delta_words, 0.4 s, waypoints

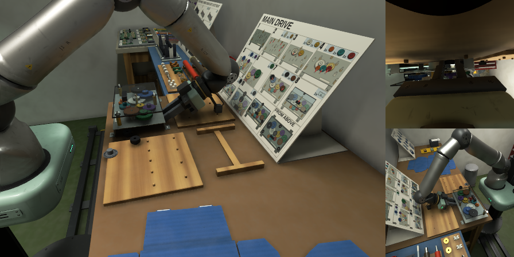R -91 345 638, -83 53 -19, 23 1 -97, 25. Base. Camera 362, -1 53 85, 100 2 0

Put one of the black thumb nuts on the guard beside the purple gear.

R right 16 up 5 away 4 close 5
